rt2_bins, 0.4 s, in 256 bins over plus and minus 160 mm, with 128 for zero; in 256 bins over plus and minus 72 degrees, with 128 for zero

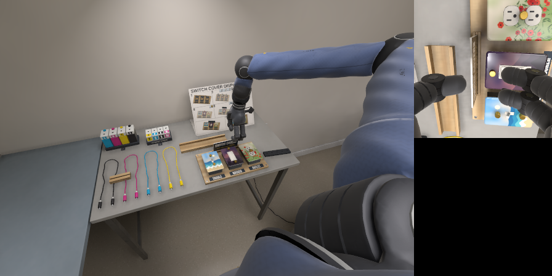R 640 -536 1014, 6 0 -100, -95 29 -6, 41, tips 0 -32 161, 15 31 163, -15 31 163. Base. Head -32 43. Camera 127 -53 1637, 62 -38 -69, -53 -85 0

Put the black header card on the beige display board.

0 83 151 157 117 111 128 75 128 108 137 128 147 133 128 147 133 128 128 128 128 128
